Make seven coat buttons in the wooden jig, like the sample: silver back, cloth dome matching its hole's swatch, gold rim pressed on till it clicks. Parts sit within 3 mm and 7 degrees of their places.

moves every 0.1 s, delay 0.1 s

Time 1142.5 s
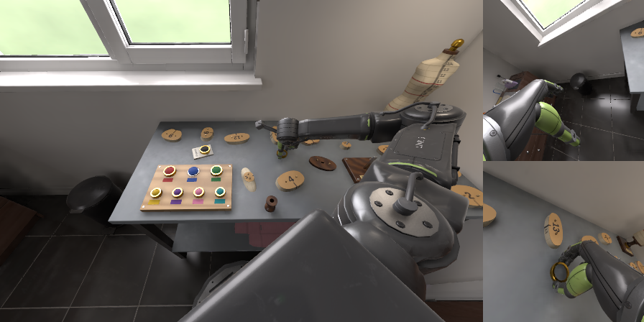C549 R546627373500600500548500587040t515518624i524572625m506573625r490540558l479540553e601555322 L357540254500600501558500419096t515512623i521394624m504394625r487393622l472396602e380541177 E465549

R497481499500498500500r500501498l500501498
R491471497500494500500
R479470493500490500500
R465477489500488500500r499502499l500501500e489494512 Le500500501
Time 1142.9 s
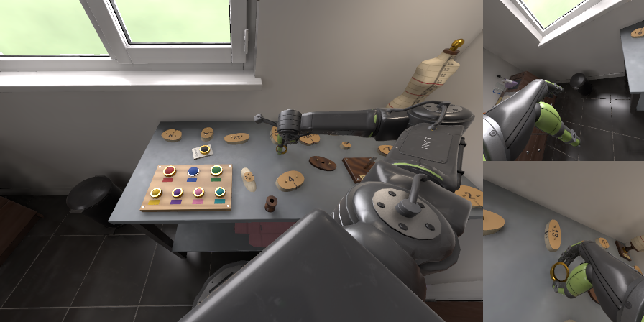C549 R543618372500600500543500590040t515518624i524572625m506573625r490541556l478541551e602554321 L357540254500600501558500419096t515512623i521394624m504394625r487393622l472396602e380541177 E465549

R455485486500486500500
R451493485500486500500
R450499484500486500500
R450500485500487500500
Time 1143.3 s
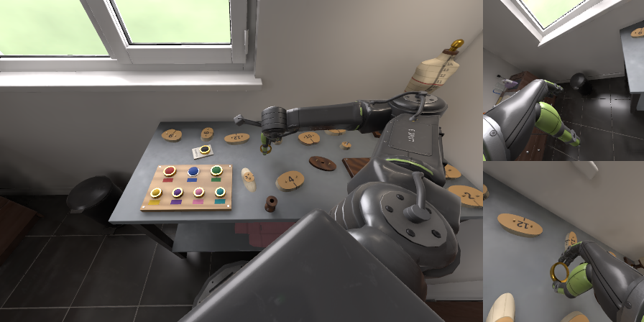C549 R523613366500600500523500597040t515518624i524572625m506573625r490543556l478542551e594552328 L357540254500600501558500419096t515512623i521394624m504394625r487393622l472396602e380541177 E465549

R450499484500486500500
R450499484500486501500e463498522
R451499485500486501500e461497518
R451499485500486500500e459498517
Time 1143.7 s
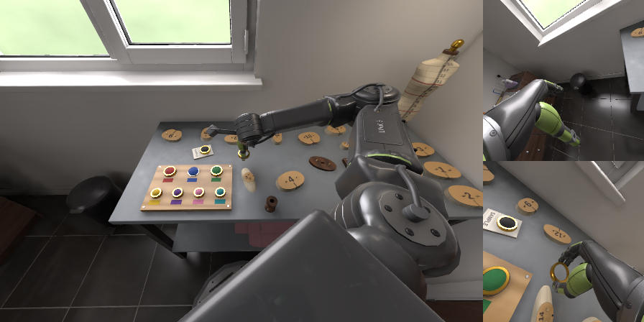C549 R501613359500600500502500600040t515518624i524572625m506573625r490543556l478542551e578552339 L357540254500600501558500419096t515512623i521394624m504394625r487393622l472396602e380541177 E465549

R451499484499486500500e459500514
R450499484499486501500e459499511
R450499484500486501500
R451499484500487501500
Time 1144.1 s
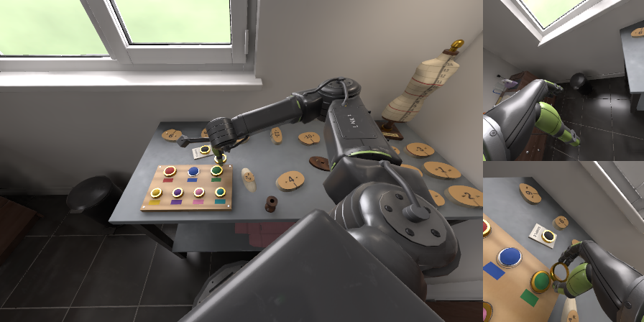C549 R478613353501600500481501598040t515518624i524572625m506573625r490543556l478542551e560552345 L357541254500600501558500419096t515512623i521394624m504394625r487393622l472396602e380541177 E465549

R455501485500487501500
R461502487500486501500
R470502490500488501500
R480502494500492501500
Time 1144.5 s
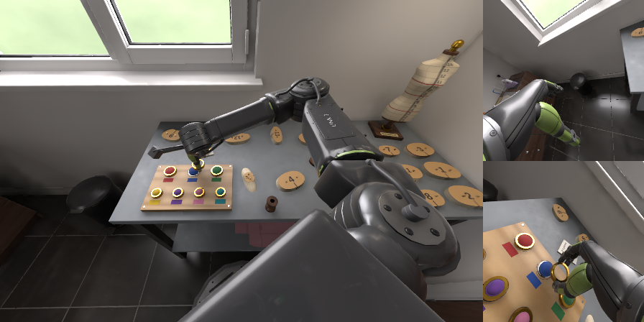C549 R459614346500600499461501592040t515518624i524572625m506573625r490543556l478542551e543552347 L358541254500600501558500419096t515512623i521394624m504394625r487393622l472396602e380541177 E465549

R489501497501496501500
R497500498
R501500499500500500500
hold
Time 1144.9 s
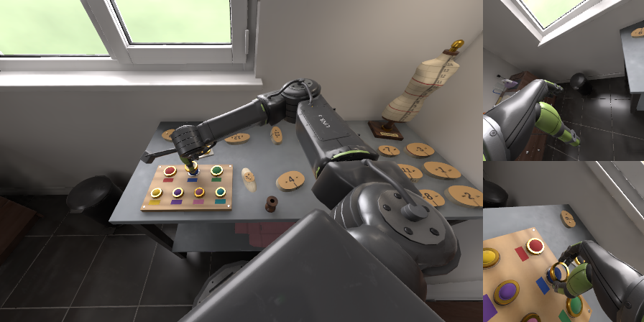C549 R455615345500600500456500590040t515518624i524572625m506573625r490543556l478542551e538553346 L358540254500600501558500419096t515512623i521394624m504394625r487393622l472396602e380541177 E465549

hold
hold
R502499500
R503499500
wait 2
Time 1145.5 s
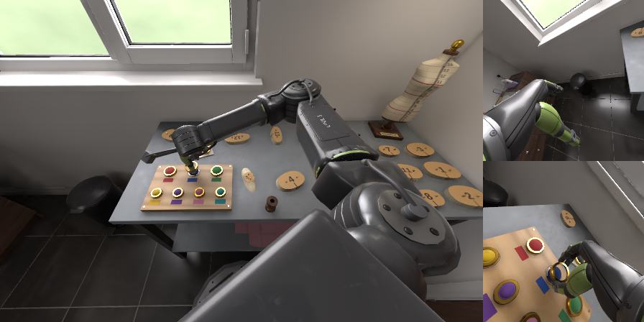C549 R455615345500600500456500590040t515518624i524572625m506573625r490543556l478542551e538553346 L358540254500600501558500419096t515512623i521394624m504394625r487393622l472396602e380541177 E465549

hold
R501504501
R501510502
R501514501
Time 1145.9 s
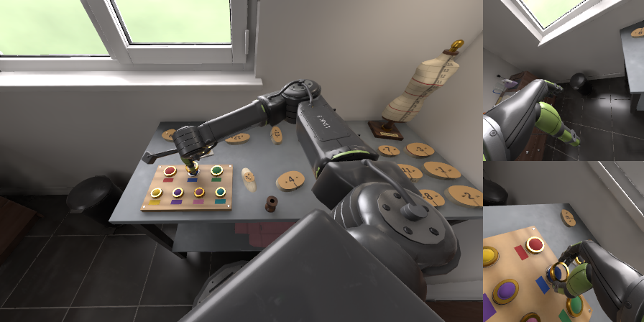C549 R455616346500600500457500590040t515518624i524572625m506573625r490543556l478542551e538553346 L358540254500600501558500419096t515512623i521394624m504394625r487393622l472396602e380541177 E465549

R501515500
R502511500
R501505500
hold
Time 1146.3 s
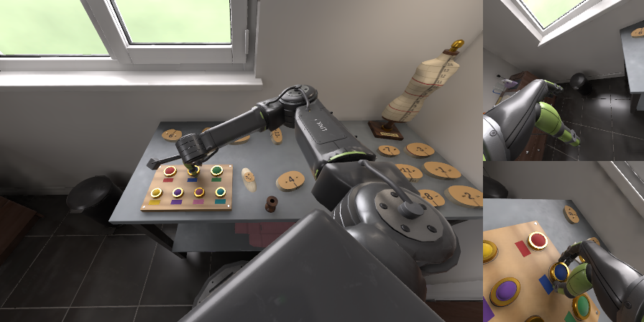C549 R455622346500600500456500590040t515518624i524572625m506573625r490543556l478542551e538557346 L358540254500600501558500419096t515512623i521394624m504394625r487393622l472396602e380541177 E465549

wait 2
Rt500509499i499495499m500496499
Rt499500500i500499500m500499500
Rt500498500i500502500m500502500
Rt500496500i500505500m500504500
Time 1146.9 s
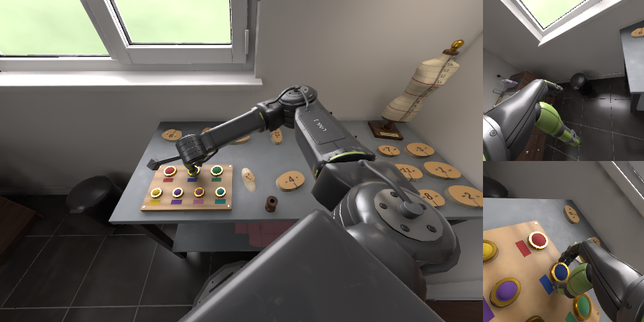C549 R455622346500600500456500590041t515517625i524572625m506573625r490543556l478542551e538557346 L358540254500600501558500419096t515512623i521394624m504394625r487393622l472396602e380541177 E465549

Ri500505500m500505500
Ri500505500
Rt501500500r500499502l500500503
Rt500501500r500498506l501498505
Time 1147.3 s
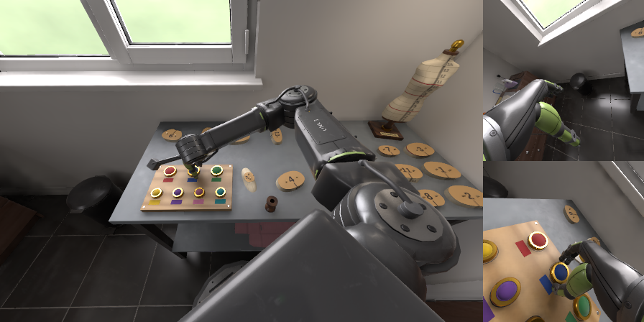C549 R455622346500600500456500590050t515513625i524578626m506578625r490543556l478542551e538557346 L358540254500600501558500419096t515512623i521394624m504394625r487393622l472396602e380541177 E465549

Rr500499504l501497506
Rr500497504l500499503
R501498500i499500500r500498504l500500502
R501496500l500500502
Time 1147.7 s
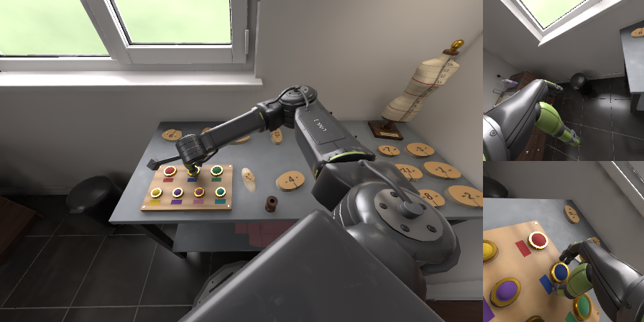C549 R455622346500600500456500590050t515514625i524579626m506579625r490541561l478540557e538557346 L358540254500600501558500419096t515512623i521394624m504394625r487393622l472396602e380541177 E465549

R501493500
R502490500r500501502
R502491500l501500501
R501495500
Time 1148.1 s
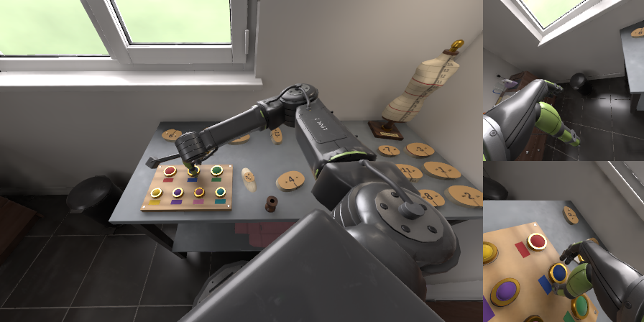C549 R455620346500600500456500590050t515514625i523579625m506579625r490539565l478540559e538556346 L358540254500600501558500419096t515512623i521394624m504394625r487393622l472396602e380541177 E465549

Rl501499501
hold
hold
R501499499t500512500i500488500m500488500
R502499498
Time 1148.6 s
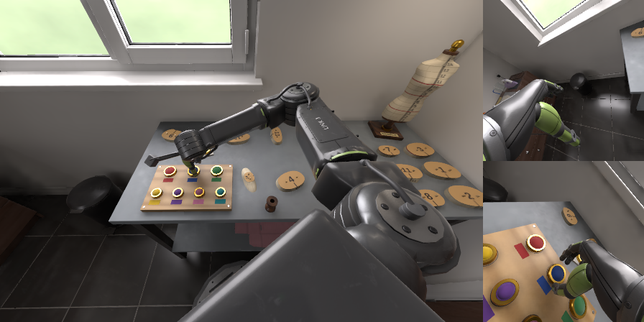C549 R455619346500600500457500590050t515514625i523579625m506579625r490540566l479539560e538555346 L358540254500600501558500419096t515512623i521394624m504394625r487393622l472396602e380541177 E465549

Rt500508500i500492500m500493500
R502499499t500506499i500497499m500498499l500500499
R501499499t500503500i500498500m500498500l500501500
R501499499t500505498i500497499m500497499l500500499
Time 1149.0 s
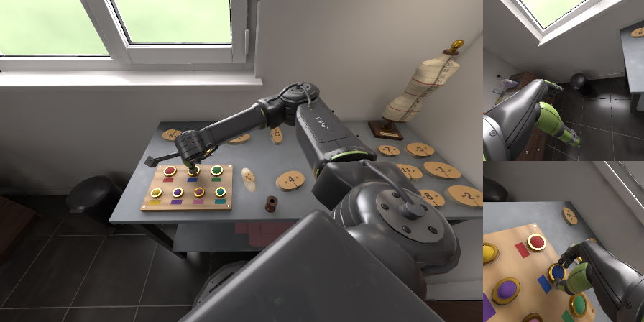C549 R455619345500600500456500590028t515525625i523568625m506568625r490540566l479539560e538555346 L358540254500600501558500419096t515512623i521394624m504394625r487393622l472396602e380541177 E465549

Rt501510498i500494499m500494499r500500497l500500498
R501500500t500503500i500499500m500499500r500501500l500499500
R501502500t500506499i500498500m500498500r500501499l500500499
R501503499t499494501i500503501m500503501r500500502l500500501
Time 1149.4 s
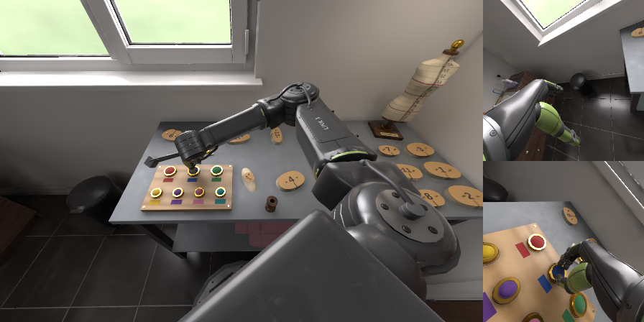C549 R455619345500600500457500590015t516533623i523563625m506563624r490540564l479539558e538555346 L358540254500600501558500419096t515512623i521394624m504394625r487393622l472396602e380541177 E465549

R501504499
R501504500
R502505500t500493502
R502506500t500492502i501504501m500503501
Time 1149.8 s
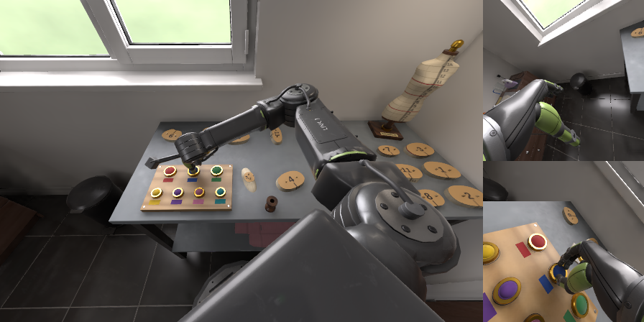C549 R455620345500600500456499590016t515533623i523563625m506564624r490540566l478539559e538556346 L358540254500600501558500419096t515512623i521394624m504394625r487393622l472396602e380541177 E465549

R502506499t500491502i501505501m500504501
Rt500491502i501506502
Rt500490502i501507502m501504502
Rt500489502
R502505499t501482502i501514502m501509502
R502501499t501467500i502529500m500524501
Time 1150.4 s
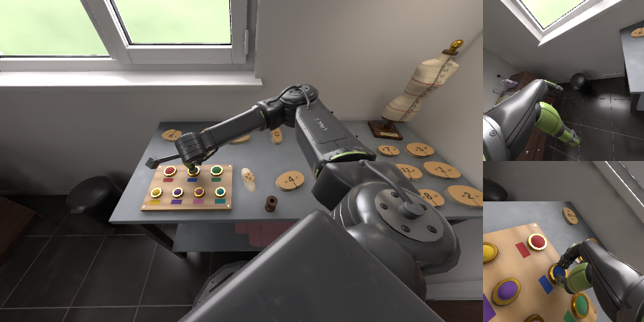C549 R455620346499600501457499590017t515532623i523563625m506565625r490540566l478539559e538556347 L357540254500600501558500419096t515512623i521394624m504394625r487393622l472396602e380541177 E465549

R502496498t501457498i502538498m500531500
R502490499t500471497i500519498
R502482500t499497500i499501500m500505499
R503473500t501509501i499493501m500496500
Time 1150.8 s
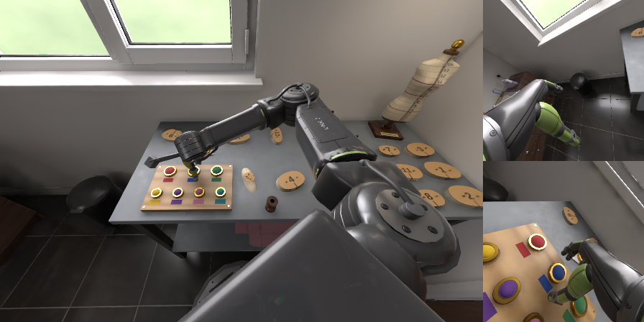C549 R455618345500600500457500590087t516494623i525597624m507594625r490540566l478539559e538555346 L358541254501600501558500419096t515512623i521394624m504394625r487393622l472396602e380541177 E465549

R505465502t500510502m500494500
R513459507t499506500i500498500
R523458512i500499500
R534468518
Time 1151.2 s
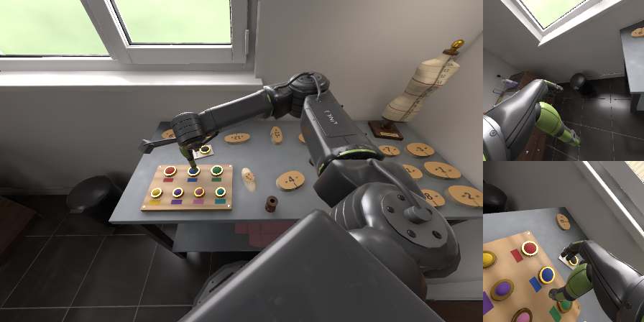C549 R458604347500600500456500590072t516503624i524590625m507590625r490540566l478539559e543548346 L358540254501600501558500419096t515512623i521394624m504394625r487393622l472396602e380541177 E465549

R542482522
R546492524e550498491
R547497525e551499487
R547499525e549504484
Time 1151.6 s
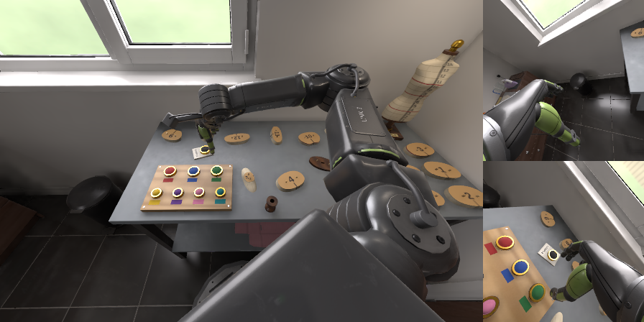C549 R475595356500600500457500590070t515504624i524590625m507590625r490540566l478539559e562544344 L358540254500600501558500419096t515512623i521394624m504394625r487393622l472396602e380541177 E465549

R547499524
R544499523
R540499521
R532499517
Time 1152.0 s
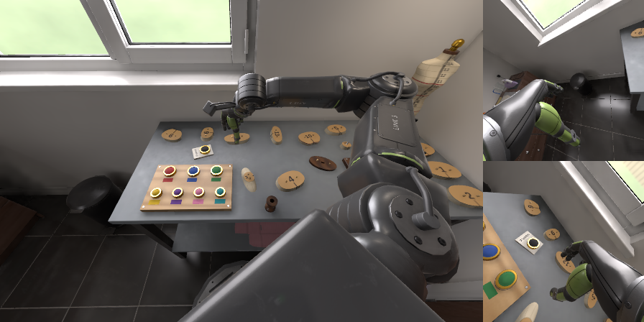C549 R494594367500600500456500590070t515504624i524590625m507590625r490540566l478539559e582546336 L357540254500600501558500419096t515512623i521394624m504394625r487393622l472396602e380541177 E465549

R522499511
R511499506
hold
hold
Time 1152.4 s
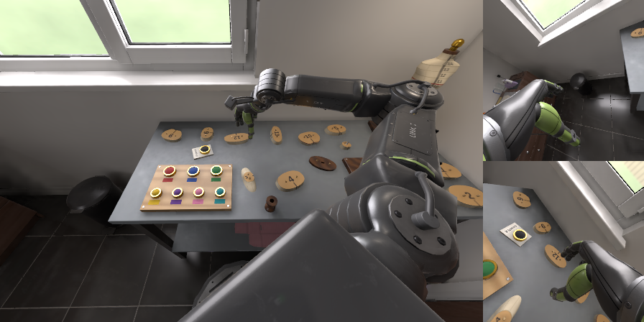C549 R504594372500600500456500590070t515504624i524590625m507590625r490540566l478539559e590548331 L357540254500600501558500419096t515512623i521394624m504394625r487393622l472396602e380541177 E465549

hold
hold
hold
R500500499
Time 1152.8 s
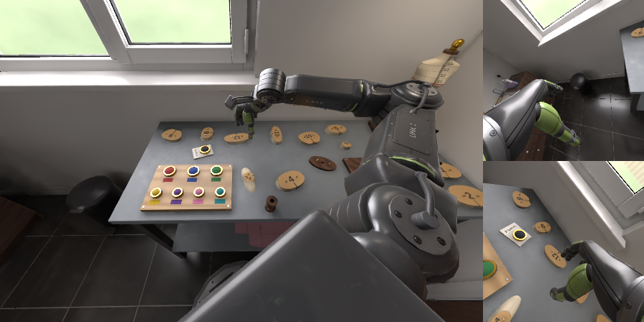C549 R505594372500600500457500590070t515504624i524590625m507590625r490540566l478539559e590548331 L357540254500600501558500419096t515512623i521394624m504394625r487393622l472396602e380541177 E465549

hold
hold
hold
hold
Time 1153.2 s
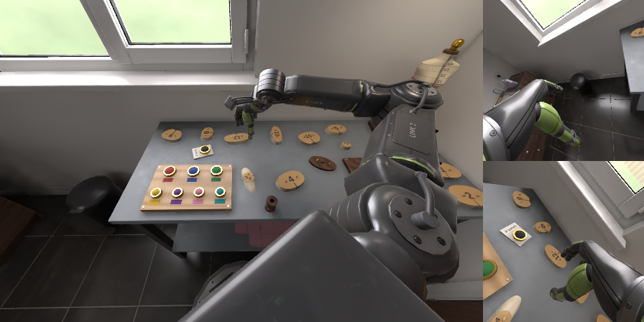C549 R504595372500600500457500590070t515504624i524590625m507590625r490540566l478539559e590548331 L357540254500600501558500419096t515512623i521394624m504394625r487393622l472396602e380541177 E465549

hold
hold
hold
hold
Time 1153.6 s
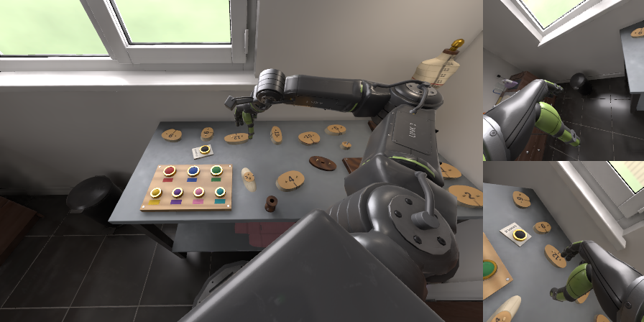C549 R504595372500600500457500590070t515504624i524590625m507590625r490540566l478539559e590548331 L357540254500600501558500419096t515512623i521394624m504394625r487393622l472396602e380541177 E465549

done
